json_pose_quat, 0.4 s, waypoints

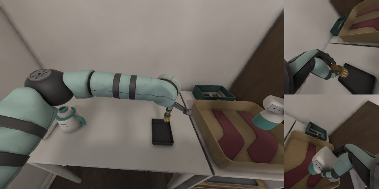R 416 -470 300, 0 0 -100, 76 -65 0, 51, tips 13 7 104, 18 71 105, 4 71 105. L 496 -124 189, 0 -1 -100, -88 47 0, 15, tips 13 -25 104, 20 -54 105, 5 -53 105. Base. Head 0 26. Camera 200 -3 522, 78 0 -62, 0 -100 0
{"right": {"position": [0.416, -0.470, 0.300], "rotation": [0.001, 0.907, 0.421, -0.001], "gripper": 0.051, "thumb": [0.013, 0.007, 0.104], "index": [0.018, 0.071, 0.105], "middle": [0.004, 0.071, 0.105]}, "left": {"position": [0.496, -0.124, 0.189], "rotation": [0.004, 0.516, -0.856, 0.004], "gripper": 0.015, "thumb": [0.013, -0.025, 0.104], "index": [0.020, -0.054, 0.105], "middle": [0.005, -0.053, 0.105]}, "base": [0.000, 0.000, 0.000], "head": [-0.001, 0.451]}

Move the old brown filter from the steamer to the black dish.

{"right": {"position": [0.416, -0.469, 0.300], "gripper": 0.037, "thumb": [0.018, 0.055, 0.087], "index": [0.018, 0.041, 0.098], "middle": [0.004, 0.054, 0.101]}, "left": {"position": [0.496, -0.122, 0.120], "rotation": [0.002, 0.516, -0.857, 0.001], "gripper": 0.000, "thumb": [0.014, -0.035, 0.102], "index": [0.019, -0.049, 0.104], "middle": [0.005, -0.049, 0.103]}}
